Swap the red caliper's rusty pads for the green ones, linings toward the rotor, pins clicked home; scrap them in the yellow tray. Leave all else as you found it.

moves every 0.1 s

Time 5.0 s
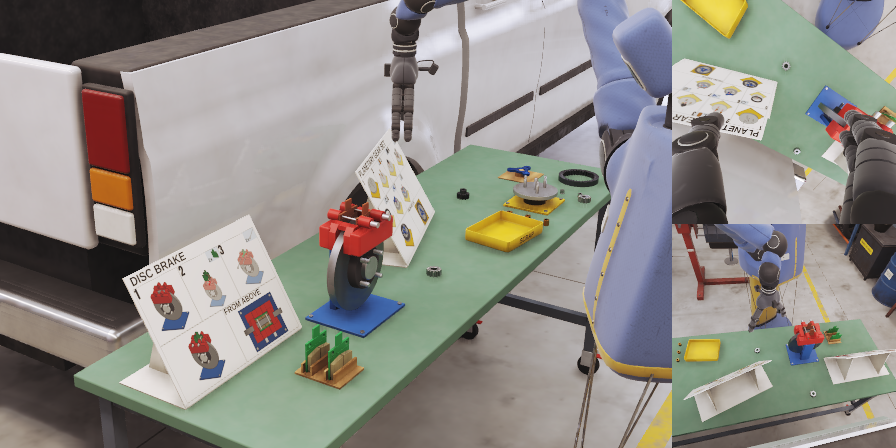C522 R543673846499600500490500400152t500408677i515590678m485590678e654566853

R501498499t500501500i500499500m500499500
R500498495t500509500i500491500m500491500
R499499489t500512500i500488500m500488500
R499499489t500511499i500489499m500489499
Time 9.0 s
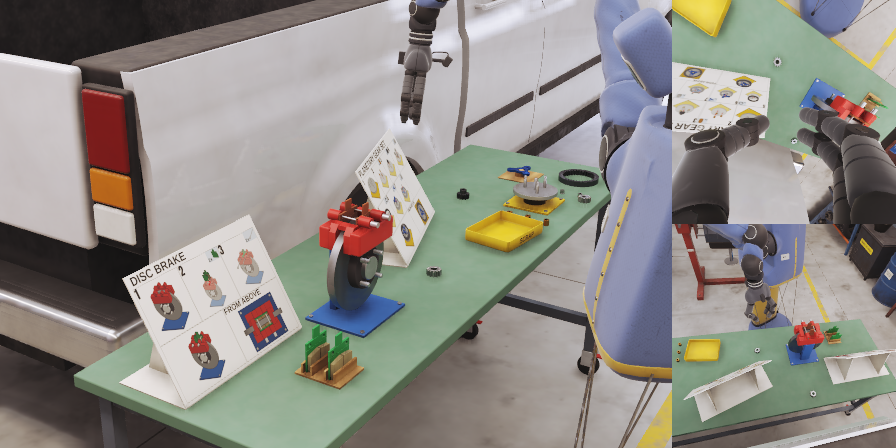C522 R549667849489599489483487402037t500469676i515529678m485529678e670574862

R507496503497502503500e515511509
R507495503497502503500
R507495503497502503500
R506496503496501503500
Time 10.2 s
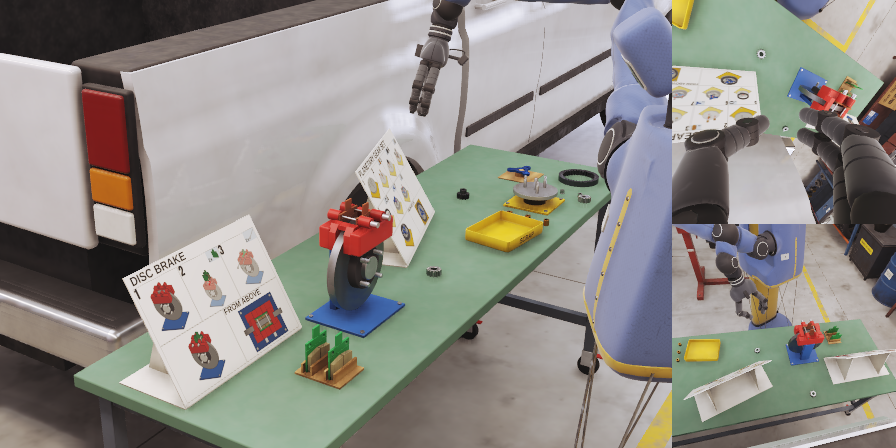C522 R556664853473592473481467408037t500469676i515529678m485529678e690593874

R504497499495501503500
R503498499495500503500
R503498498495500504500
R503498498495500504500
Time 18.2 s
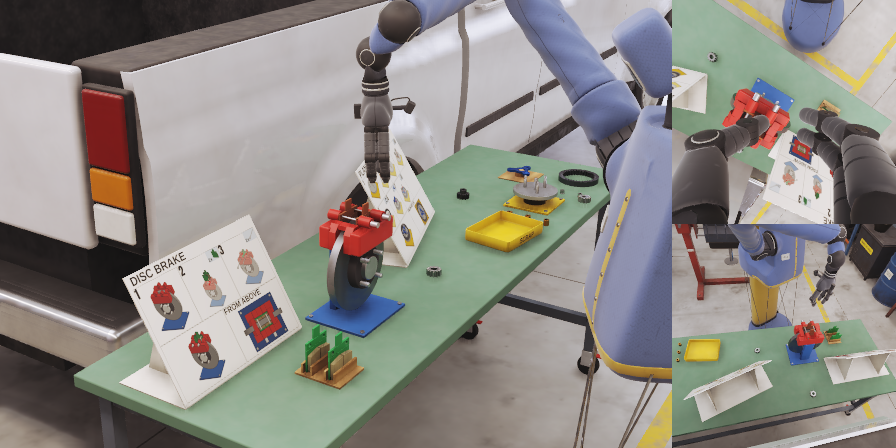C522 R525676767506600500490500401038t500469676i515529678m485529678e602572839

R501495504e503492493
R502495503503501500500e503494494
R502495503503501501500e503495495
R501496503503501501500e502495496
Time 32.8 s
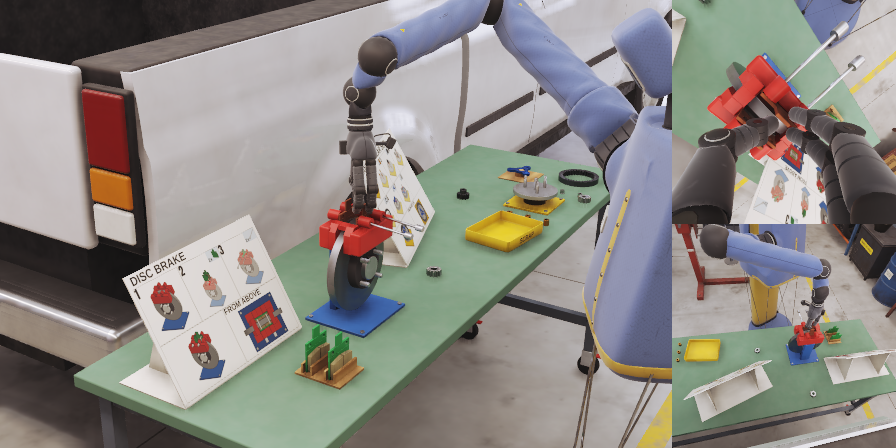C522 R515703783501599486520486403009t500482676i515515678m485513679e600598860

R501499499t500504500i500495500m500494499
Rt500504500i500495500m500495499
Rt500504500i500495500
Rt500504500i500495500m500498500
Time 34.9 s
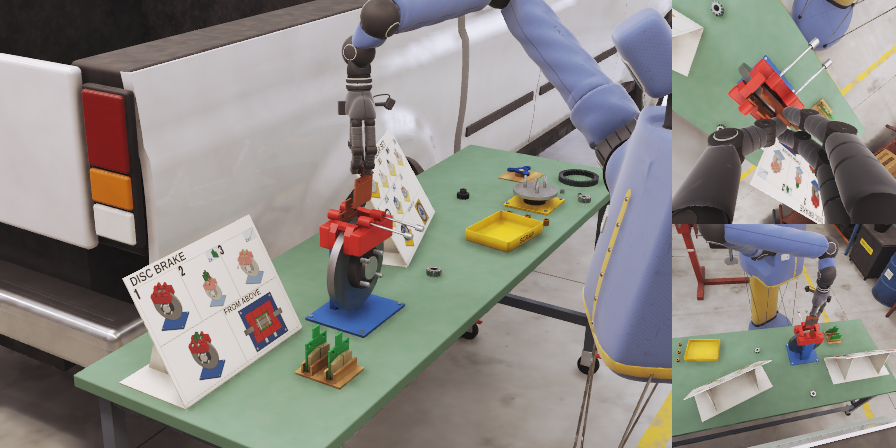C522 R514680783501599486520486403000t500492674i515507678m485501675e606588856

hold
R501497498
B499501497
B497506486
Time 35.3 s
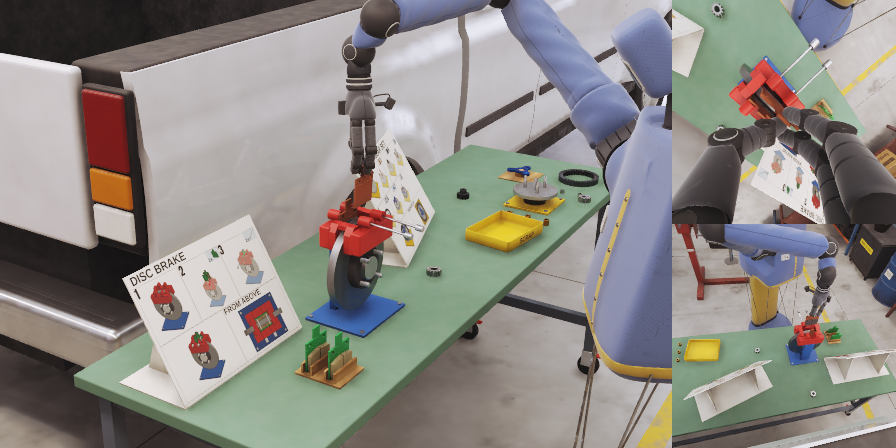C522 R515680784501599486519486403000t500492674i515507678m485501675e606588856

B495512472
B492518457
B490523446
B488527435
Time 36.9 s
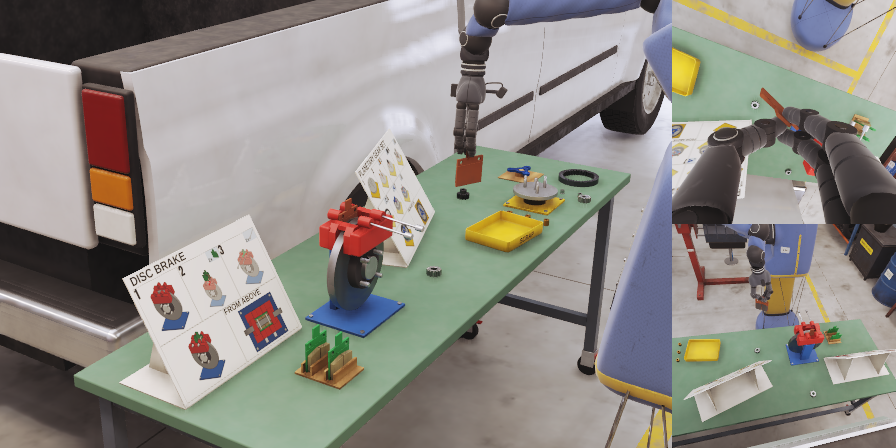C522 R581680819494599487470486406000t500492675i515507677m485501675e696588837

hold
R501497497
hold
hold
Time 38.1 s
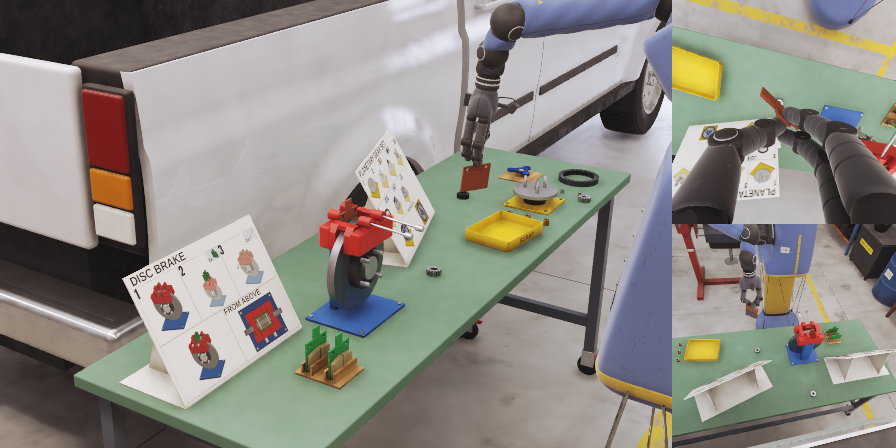C522 R589691833487599504456498410000t500492675i515507677m485501675e706594842

R522527537514512505500e525519509
R522528537515512504500e518519508
R521529537515512503500e514518508
R522529538515512502500e510517508
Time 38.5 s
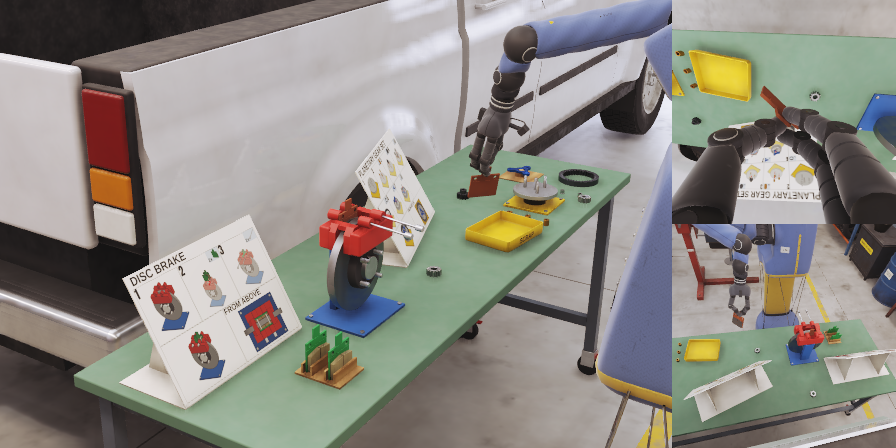C522 R598704850484595526441512420000t500492675i515507677m485501675e715601845

R522528538516512502500e505515507
R522529537516512501500e500515507
R520528537516512501500e495514507
R519529536515511501500e493514507
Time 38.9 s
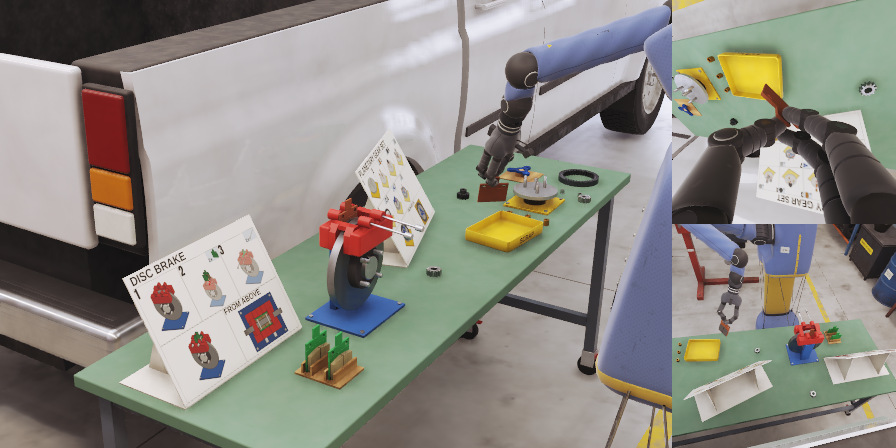C522 R607717868489587547428526436000t500492675i515507677m485501675e715607848

R519530535513510501500e491515507
R518531533512509500500
R517531531510508500500
R515532529509506500500
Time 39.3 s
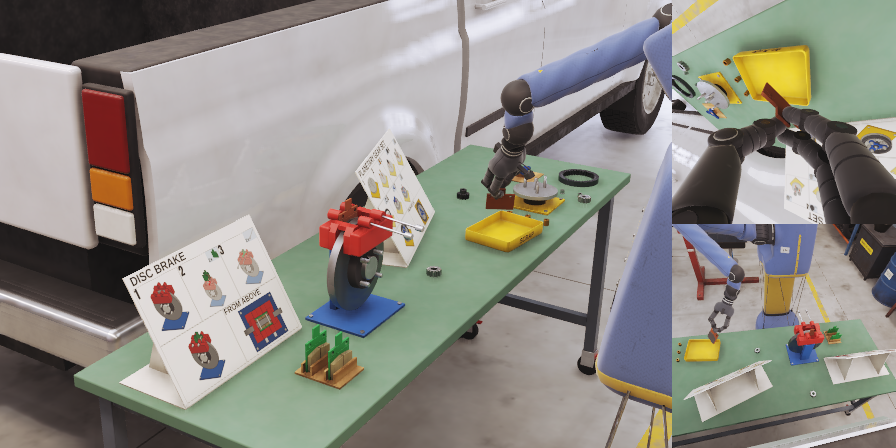C522 R614731883496580560421534450000t500492675i515507677m485501675e712613851

R513532526507505499500
R511528523506504499500e497529511
R509522518505503500500e502529510
R506513510
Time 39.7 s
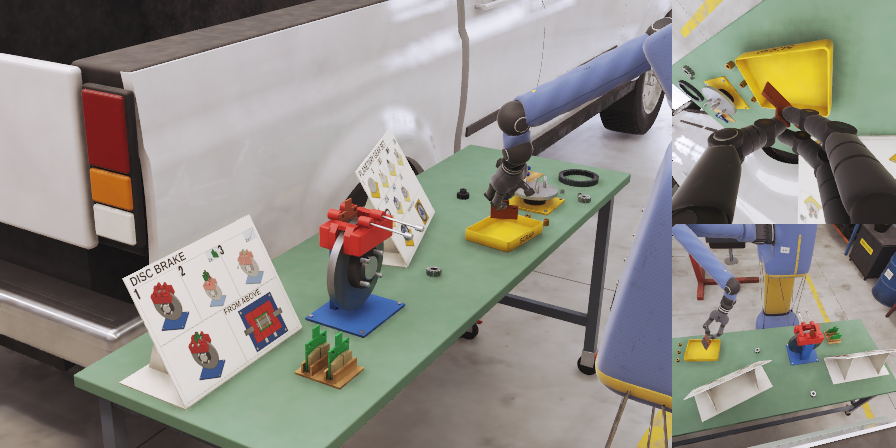C522 R618742892500576565418538456000t500492675i515507677m485501675e710623854

hold
hold
hold
hold
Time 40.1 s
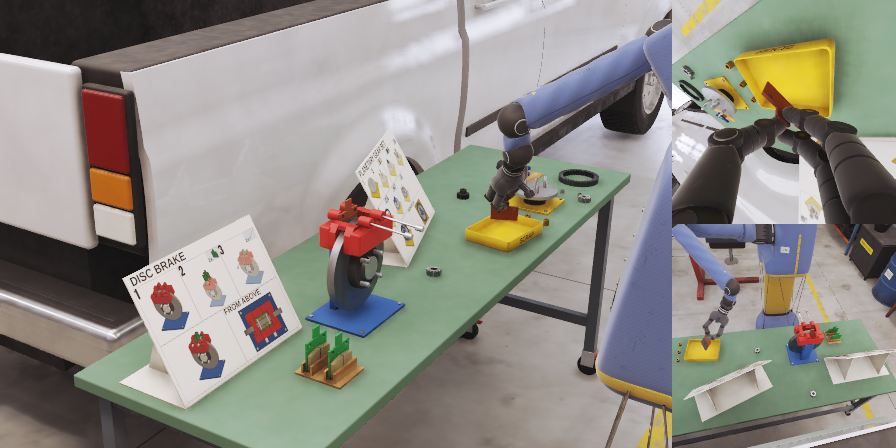C522 R619743892500575566418538457000t500492675i515507677m485501675e710624855

hold
hold
hold
R498508501e498514504
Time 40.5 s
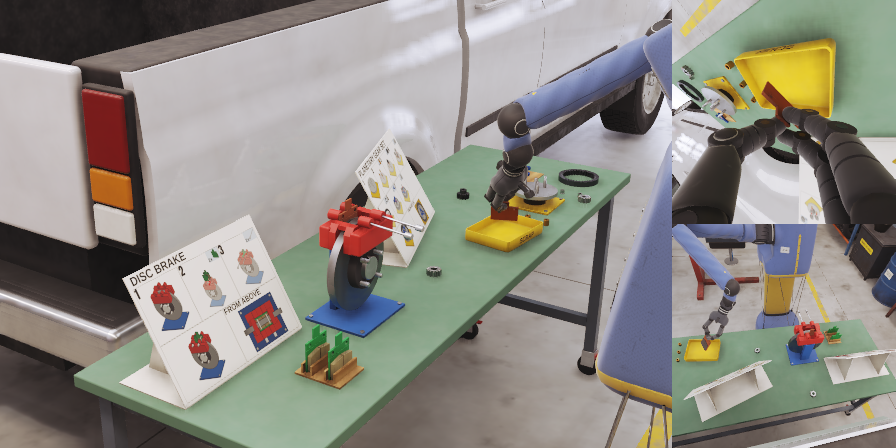C522 R619743893500575566418538457000t500492675i515507677m485501675e710624855

R496519505501501499500e495526508
R497525506
R499525504500501500500
R500520502e500521505
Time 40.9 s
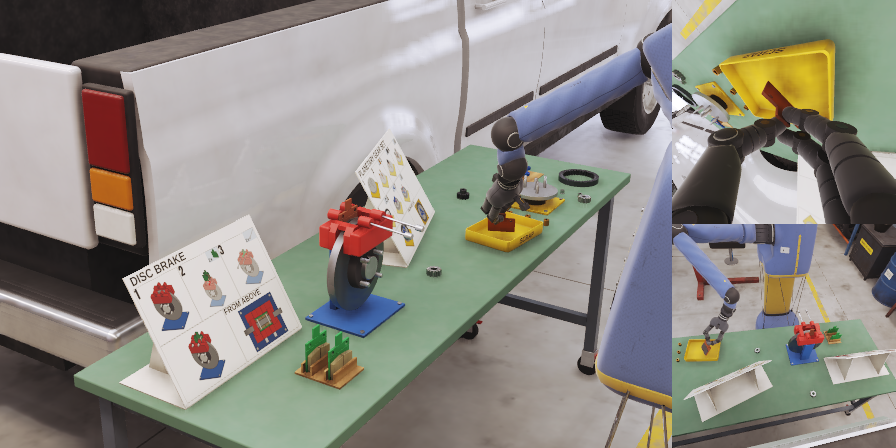C522 R617755896502575566418539458000t500492675i515507677m485501675e707633857

R501517500e505524505
R501509499e506520504
R500502499e503510502
hold
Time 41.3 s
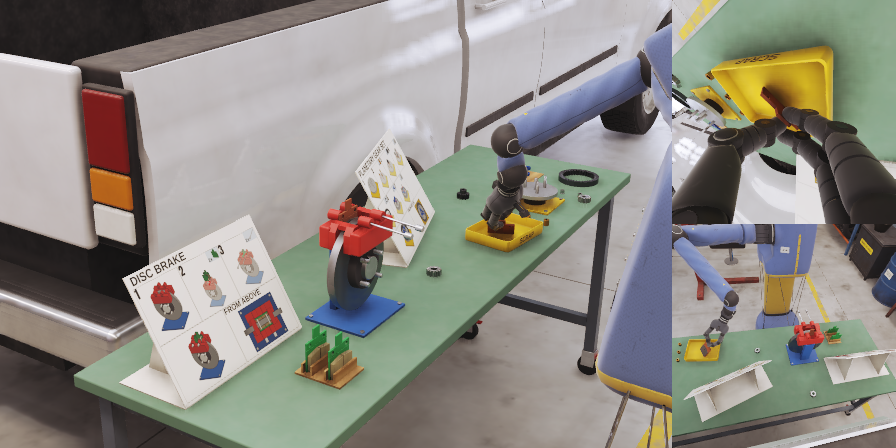C522 R617759896501575566418538458000t500492675i515507677m485501675e707639859

hold
Rt500515493i500482491m500489495
Rt500505498i500494498m500496499
Rt500499500i500501500m500501500
R500499498t500498500i500502500m500502500
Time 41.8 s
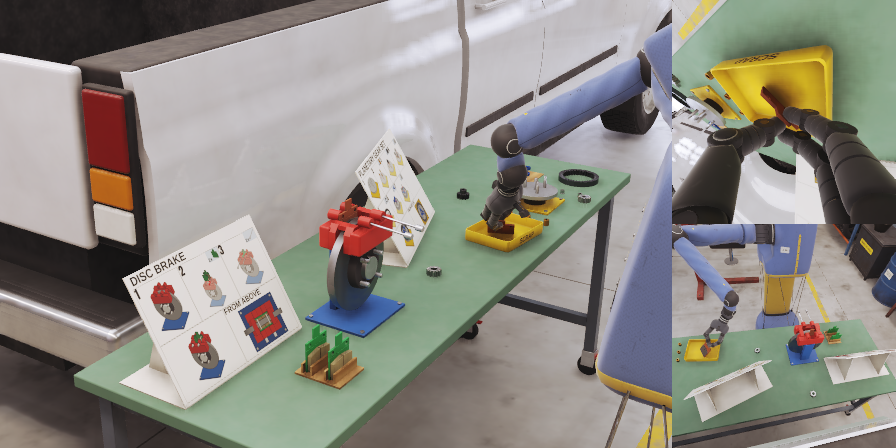C522 R617759896501575566418538458000t500490675i515509678m485502676e707639859

Rt500497499i500503499m500503499
Rt500496499i500503499m500504499
Rt500487501i500513500m500516502
Rt500486502i500518500m500520503
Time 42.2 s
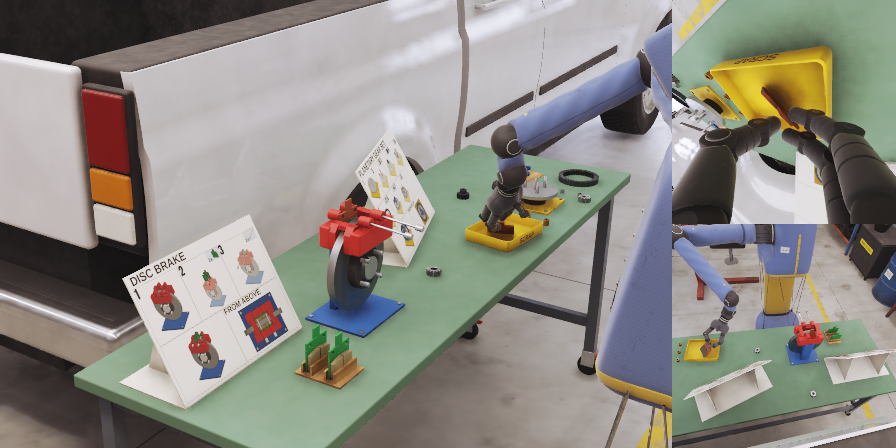C522 R617759896501575566418538458011t500482675i515518678m485512676e707639859

Ri500518500
Rt500494501i500513499m500509501
Rm500504500
Ri500502500
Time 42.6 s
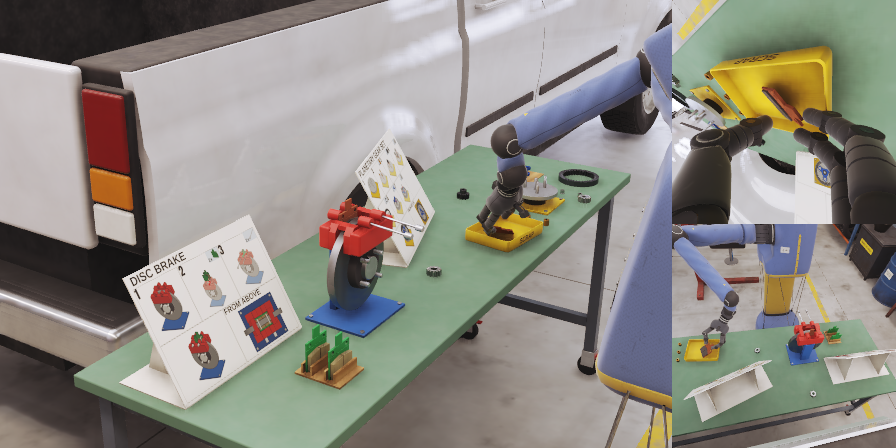C522 R617759896501575566418538458033t500474677i515534677m485524678e707639859

Ri500498500
Ri500496500m500501500
R501495496i500494500
R500486488i500493500
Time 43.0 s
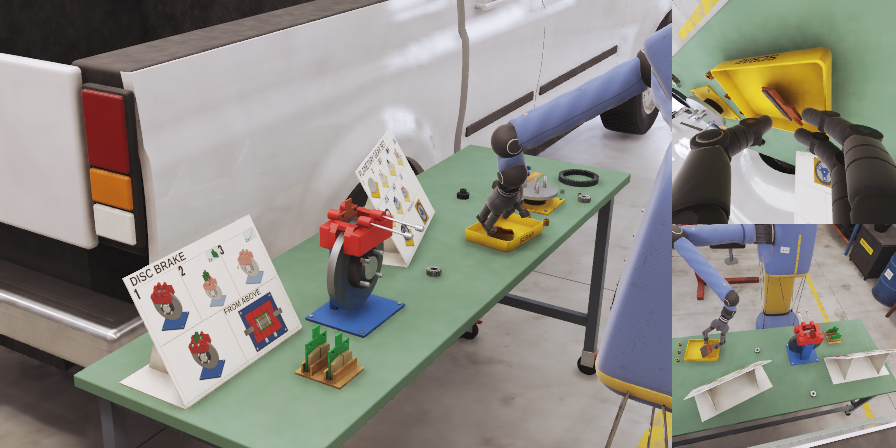C522 R617758895501575566418538458033t500473677i515532678m485525678e707639859

R500474480i500493500
R499460478e503483496
R498451479e505478495
R491448478498497499500e503474493
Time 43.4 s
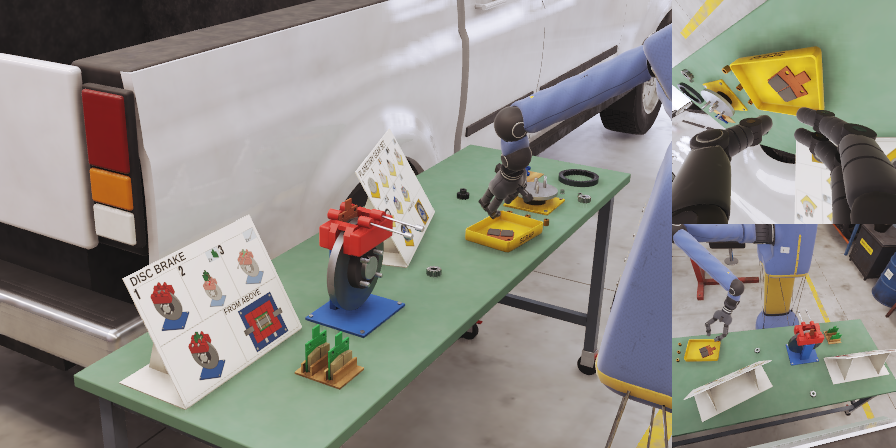C522 R617744887500575566418538457030t500473677i515525678m485525678e709632857

R482453475495494498500e501474493
R472460471493490498500e496477493
R466467468491488498500e495483495
R463470466490486498500e493485495
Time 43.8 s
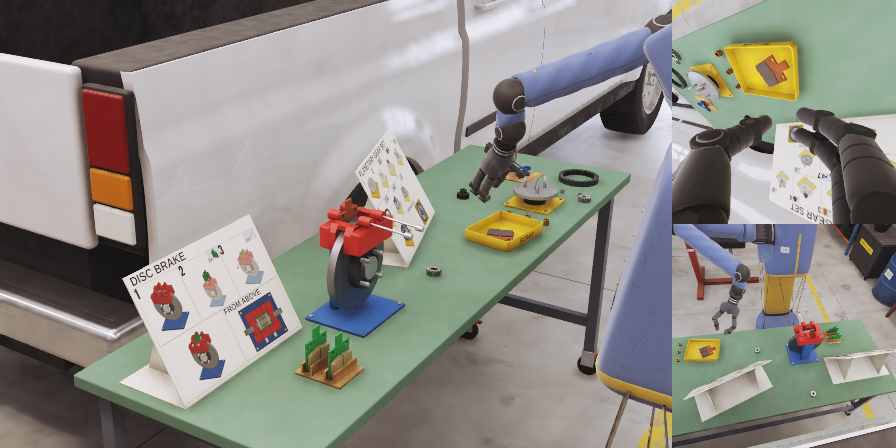C522 R604726874492582557427534441030t500473677i515525678m485525678e708621854

R461470466490486498500
R461469466490485498500
R461469466489485499500
R461470466489485499500e488488495
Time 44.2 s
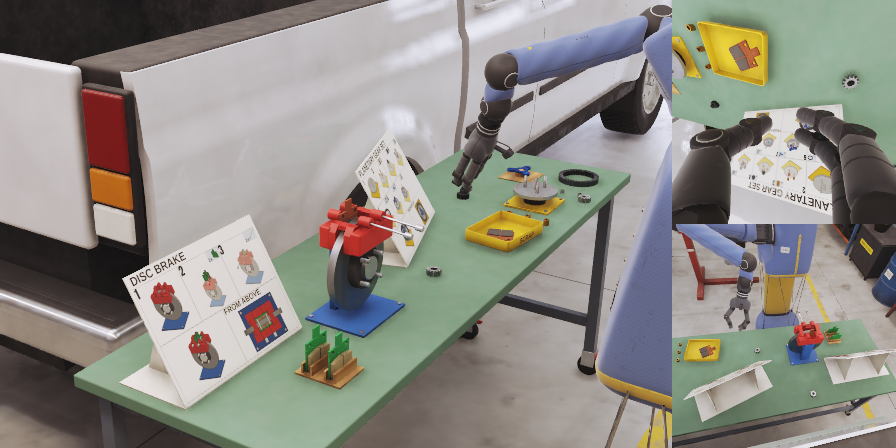C522 R588714860484589542442526423030t500473677i515525678m485525678e703615852

R462471466489486498500e483485494
R460470466489485498500e481487494
R461472466490485498500e479481491
R460473465490485498500e475474486
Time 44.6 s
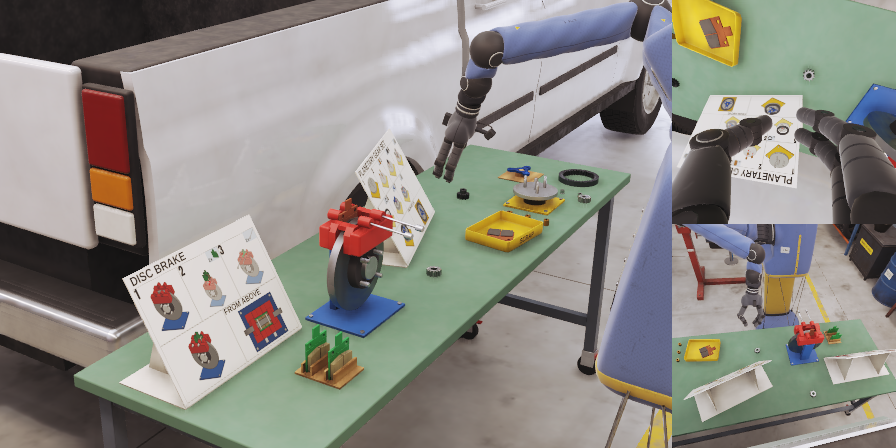C522 R571703846480595526461516409030t500473677i515525678m485525678e694607848

R459475465490485497500e469477486
R458478464490484496500e463486488
R457481464490484495500e458490488
R456485463490484494500e452491486
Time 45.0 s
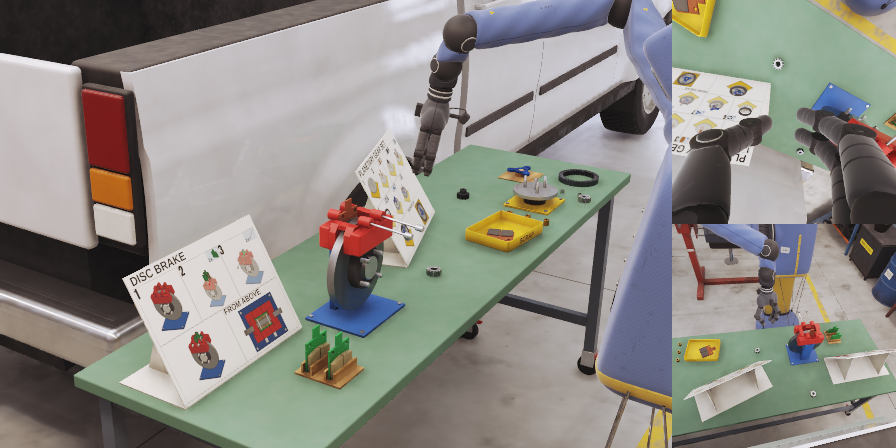C522 R554695831483598508483505402030t500473677i515525678m485525678e677597842

R456487463491484494500e448492483
R456488462492484494500e444493479
R457491462492484493500e440495475
R457492463493485493500e438496470
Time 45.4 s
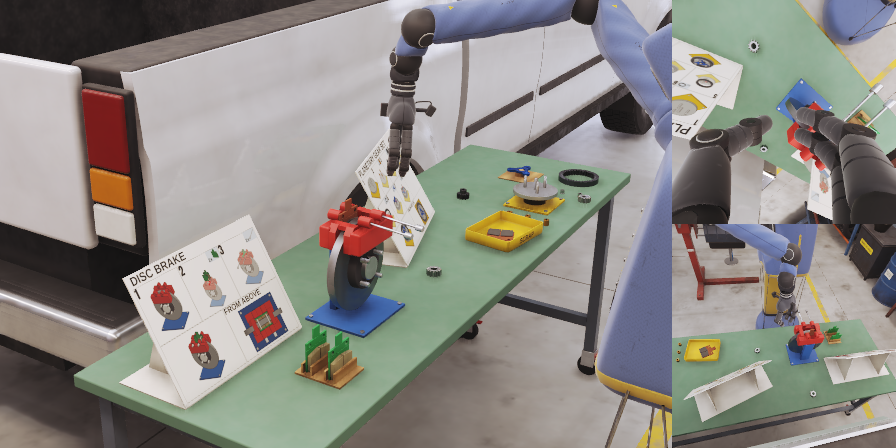C522 R535690815493600493507493400030t500473677i515525678m485525678e653593832

R457495463494487494500e439496466
R459499464495490496500e446491462
R461501465497493497500e451494463
R464504466499496499500e457503470
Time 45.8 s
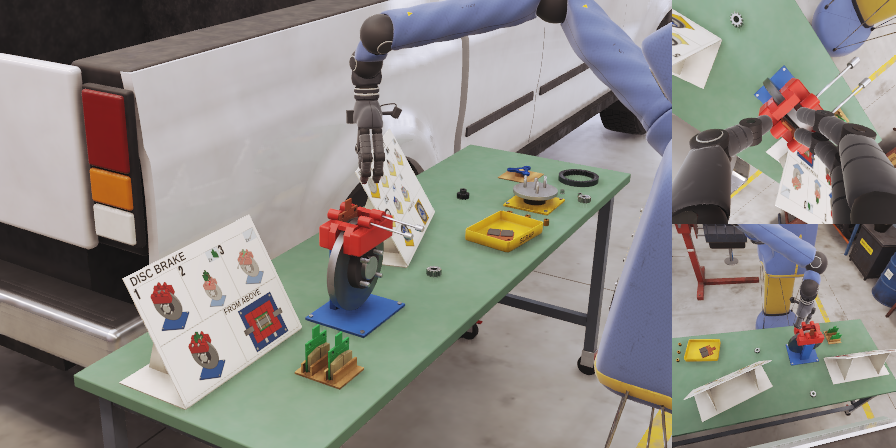C522 R517691800502599486520486403030t500473677i515525678m485525678e630589816

R466507468e463510478
R470507472e468511482
R476506477e474510485
R486503486
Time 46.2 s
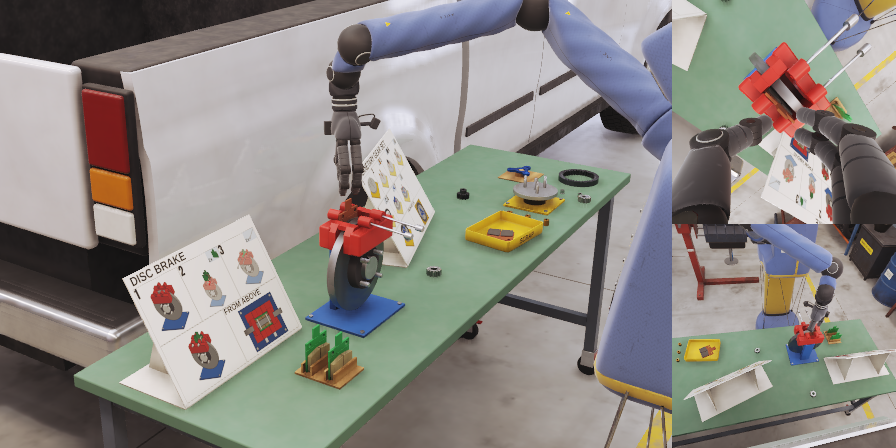C522 R506694790502599486520486403030t500473677i515525678m485525678e617592807

hold
R501499498
hold
hold
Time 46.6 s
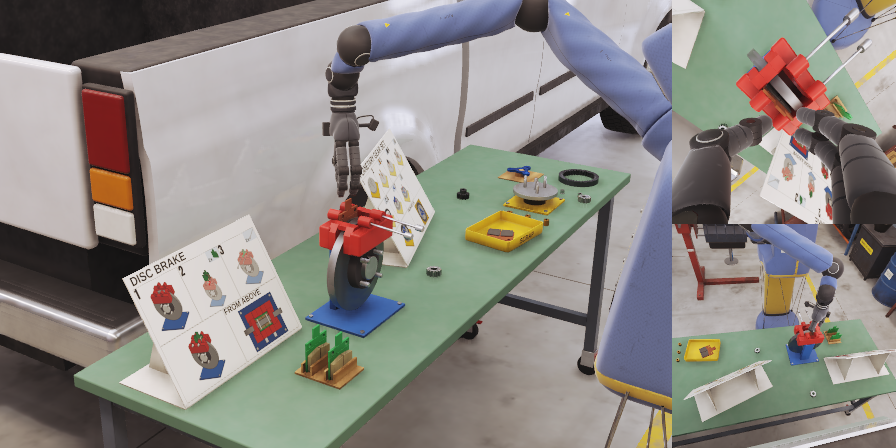C522 R505694789501599486520486403030t500473677i515525678m485525678e616593807

hold
R501508498t500505500i500496500m500496500
R502518498500500501500
R502522499t500505500i500496500m500496500
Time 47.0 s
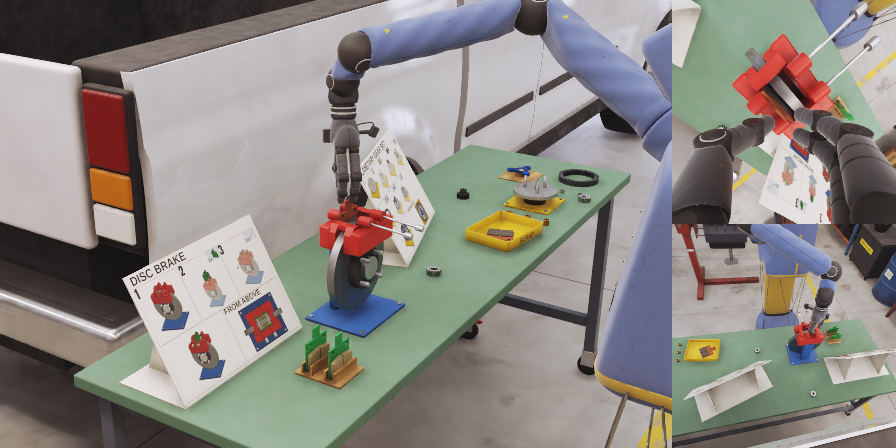C522 R505700789501599486520486403022t500477677i515522678m485522678e616595809

R501518500t500505500i500496500m500496500
R500511498t500505500i500496500m500496500
Rt500505500i500496500m500496500
Rt500505500i500496500m500496500
